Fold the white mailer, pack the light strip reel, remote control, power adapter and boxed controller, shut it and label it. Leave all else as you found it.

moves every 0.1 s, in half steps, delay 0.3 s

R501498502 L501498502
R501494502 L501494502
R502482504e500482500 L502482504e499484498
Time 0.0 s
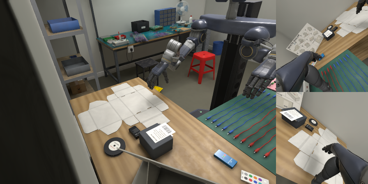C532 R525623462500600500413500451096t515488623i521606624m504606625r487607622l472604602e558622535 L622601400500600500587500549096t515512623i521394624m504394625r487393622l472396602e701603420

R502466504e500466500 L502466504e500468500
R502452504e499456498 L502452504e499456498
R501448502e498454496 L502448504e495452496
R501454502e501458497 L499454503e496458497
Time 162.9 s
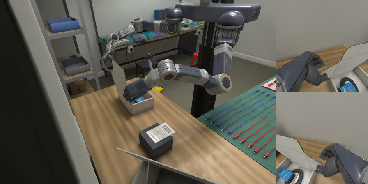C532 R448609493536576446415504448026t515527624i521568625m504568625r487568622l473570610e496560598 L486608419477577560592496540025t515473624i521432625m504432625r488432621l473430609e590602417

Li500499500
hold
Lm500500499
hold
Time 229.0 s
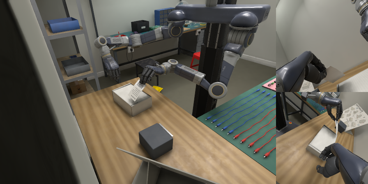C532 R453621496495598518561517423026t515527624i521567625m504568625r487568622l472570609e490581557 L496609451435556448543583535000t516466624i520454624m504454625r487453622l472451609e600623438

R498504474i500500499 L442500554500492500500e435456562
R501502484 L467500532
L492498511
hold
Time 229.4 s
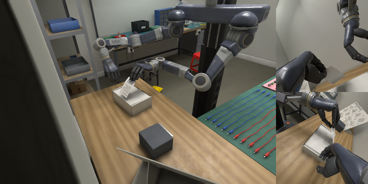C532 R452623490495598518559518422026t515526624i521568626m504567625r487568622l472570609e489580551 L481610464439556444541583538000t516466624i520454624m504454625r487453622l472451609e581614449

hold
L504500498
hold
L502500499
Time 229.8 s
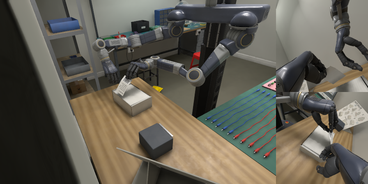C532 R452623488495598519559518421026t515526624i521567625m504567625r487568622l472570609e489580549 L476610468440556442540583539000t516466624i520454624m504454625r487453622l472451609e576611454

L503500496t501491497
hold
hold
L503498501
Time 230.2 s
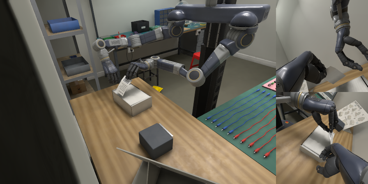C532 R451623488495598518559518421026t515526624i521567625m504567625r487568622l472570609e489580550 L476610468440556443541583539000t516466624i520454624m504454625r487453622l472451609e576611454

hold
L506504504
L516516510
L522526516
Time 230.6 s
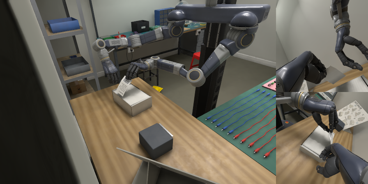C532 R452623488495598518559518421026t515526624i521567625m504567625r487568622l472570609e489580550 L476610467440556443541583539000t516465623i520454624m504454625r487453622l472451609e577611454

L522528516
L521528514
L521532514
L520532512
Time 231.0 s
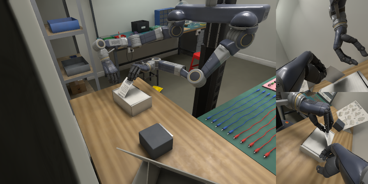C532 R452623488495598518559518421026t515526624i521567625m504567625r487568622l472570609e489580550 L479614470440556443541583539000t516465623i520454624m504454625r487453622l472451609e578613455

L519532511e507508501
L515532508
L512534505500500500500
L510526506
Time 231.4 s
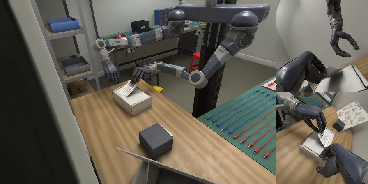C532 R452623488495598518559518421026t515526624i521567625m504567625r487568622l472570609e489580549 L483622473440556443541583539000t516465623i520454624m504454625r487453622l472451609e581616457

L506512504
hold
hold
Li500504498m500503498
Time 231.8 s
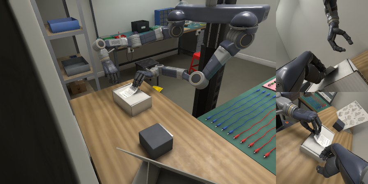C532 R452623488495598518559518421026t515526624i521567625m504567625r487568622l472570609e489580549 L485628474440556443541583538000t516465623i520454624m504454625r487453622l472451609e582618457

hold
hold
L503494501
hold
